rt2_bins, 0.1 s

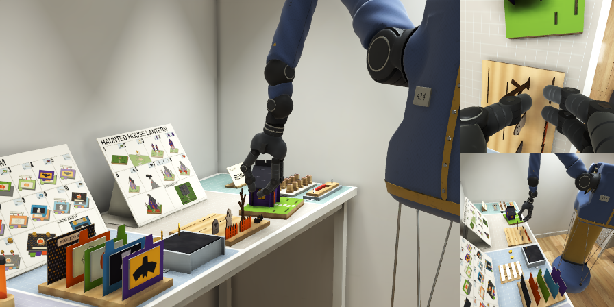R 235 -684 107, 15 -24 -96, -62 73 -28, 13, tips 0 -18 176, 15 17 178, -15 17 178. Base. Camera 1143 1126 551, -41 -90 -17, -91 41 0

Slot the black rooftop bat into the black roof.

0 129 129 115 128 128 125 234 128 128 128 128 128 128 128 128 128 128 128 128
